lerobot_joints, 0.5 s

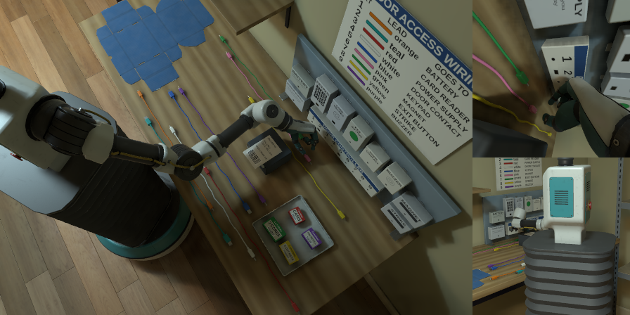R joints 20 38 60 -17 -64 18, 411 -699 56, -41 -56 -72, 81 -59 0, 11, tips 15 28 124, 15 65 126, 7 43 74, -10 40 66, -22 39 60. Torso joints 401. Base. Camera -100 -755 1216, 29 21 -93, 48 -87 -5
{"j1.pos": 20.3, "j2.pos": 38.3, "j3.pos": 60.0, "j4.pos": -17.2, "j5.pos": -63.8, "j6.pos": 17.9, "grip.pos": 11, "thumb_x.pos": 14.6, "thumb_y.pos": 28.4, "thumb_z.pos": 124.4, "index_x.pos": 14.9, "index_y.pos": 64.9, "index_z.pos": 125.6, "middle_x.pos": 6.6, "middle_y.pos": 43.2, "middle_z.pos": 74.1, "ring_x.pos": -9.9, "ring_y.pos": 40.3, "ring_z.pos": 65.9, "little_x.pos": -21.7, "little_y.pos": 38.8, "little_z.pos": 59.8, "t1.pos": 400.8, "forward.pos": 0.0, "left.pos": 0.0, "turn_left.pos": 0.0}

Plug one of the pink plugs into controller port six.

{"j1.pos": 20.3, "j2.pos": 37.9, "j3.pos": 56.4, "j4.pos": -18.9, "j5.pos": -60.7, "j6.pos": 19.4, "grip.pos": 11, "thumb_x.pos": 14.5, "thumb_y.pos": 28.0, "thumb_z.pos": 124.3, "index_x.pos": 14.8, "index_y.pos": 65.2, "index_z.pos": 125.6, "middle_x.pos": 6.6, "middle_y.pos": 43.2, "middle_z.pos": 74.3, "ring_x.pos": -9.9, "ring_y.pos": 40.4, "ring_z.pos": 65.9, "little_x.pos": -21.3, "little_y.pos": 38.9, "little_z.pos": 59.3, "t1.pos": 400.8, "forward.pos": 0.1, "left.pos": 0.2, "turn_left.pos": 0.0}
